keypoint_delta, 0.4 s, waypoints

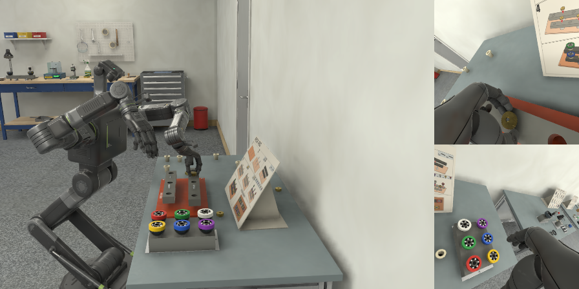R -257 385 1345, 0 100 1, 72 0 -70, 96, tips 15 -12 123, 21 106 124, 4 106 125, -13 107 122, -28 104 102. L -116 615 1763, 1 100 -1, -60 0 -80, 33, tips 15 -23 124, 24 -71 125, 7 -71 125, -10 -40 66, -22 -39 60. Base. Camera 706, 0 26 97, 100 1 0

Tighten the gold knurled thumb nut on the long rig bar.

R501500501499500499499500499 L499501500521499516478499485t500494499i500503499m499505499r500500499l501500499 B500500500
